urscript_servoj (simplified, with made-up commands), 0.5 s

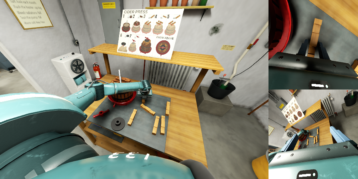R joints 9 67 79 141 120 -95 -130, 236 -302 524, 82 46 -33, 32 -86 -39, 110. L joints 59 34 -75 73 -135 72 72, 595 258 36, 33 19 -93, 48 -88 0, 36. Torso joints 446. Base. Head 32 40. Camera 101 45 583, 65 40 -65, 53 -85 0
right: servoj([0.1555, 1.1607, 1.3868, 2.4652, 2.0988, -1.6622, -2.2748])
right: rq_move(0)
left: servoj([1.0363, 0.5912, -1.3114, 1.2750, -2.3520, 1.2608, 1.2570])
left: rq_move(173)
set_torso([0.446])
set_base([0.000, 0.000, 0.0000])
set_head([0.5531, 0.7045])

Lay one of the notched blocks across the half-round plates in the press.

left: servoj([1.0375, 0.5917, -1.3110, 1.2774, -2.3516, 1.2633, 1.2577])
left: rq_move(255)
